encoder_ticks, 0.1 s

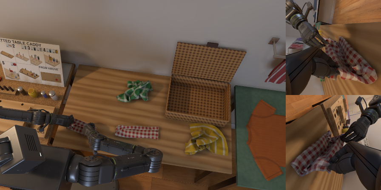R joints 34 56 -83 139 2 -53 7, 345 -85 94, 54 -11 -83, 21 98 1, 0, tips 11 35 105, 19 42 106, 2 40 106, -10 38 102, -23 40 92. L joints 68 53 -109 128 30 -26 -13, 377 57 96, 53 -14 -84, 24 97 -1, 0, tips 12 -34 106, 19 -42 105, 5 -42 107, -11 -38 102, -23 -40 92. Torso joints 764. Base. Camera -51 -435 1420, 45 6 -89, 15 -99 1
2438,2684,1101,3634,2069,1443,2132,0,11,35,105,19,42,106,2,40,106,-10,38,102,-23,40,92,2825,2651,811,3505,2389,1750,1899,0,12,-34,106,19,-42,105,5,-42,107,-11,-38,102,-23,-40,92,764,0,0,2048

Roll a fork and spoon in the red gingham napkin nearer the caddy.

2345,2669,1078,3644,1877,1412,2152,0,17,66,88,15,23,96,5,30,100,-10,39,102,-23,40,92,2681,2696,879,3542,2188,1737,1937,0,17,-69,88,15,-24,96,4,-31,101,-11,-38,102,-24,-40,92,764,0,0,2048
